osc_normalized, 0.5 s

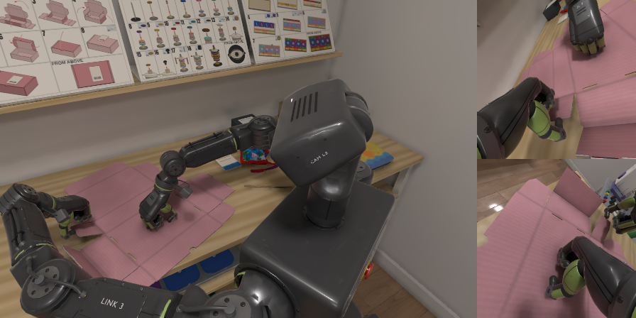R 498 3 745, -3 -17 -98, 25 95 -17, 9, tips 16 16 107, 20 37 69, 6 44 74, -10 41 66, -21 39 60. L 639 170 792, 1 -3 -100, -26 96 -3, 10, tips 13 -15 107, 20 -37 68, 6 -44 74, -10 -40 66, -22 -39 60. Base. Camera -79 387 1466, 49 -66 -57, -80 -61 2

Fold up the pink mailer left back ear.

[0.000, -0.002, 0.000, 0.000, 0.000, 0.000, 0.82, 0.000, 0.000, 0.000, 0.000, 0.000, 0.000, 0.000, 0.000, 0.000, 0.000, 0.000, 0.000, 0.000, 0.000, 0.000, 0.000, -0.038, 0.042, 0.000, 0.000, 0.000, 0.82, 0.000, 0.000, 0.000, 0.000, 0.000, 0.000, 0.000, 0.000, 0.000, 0.000, 0.000, 0.000, 0.000, 0.000, 0.000, 0.000, 0.000, 0.000]
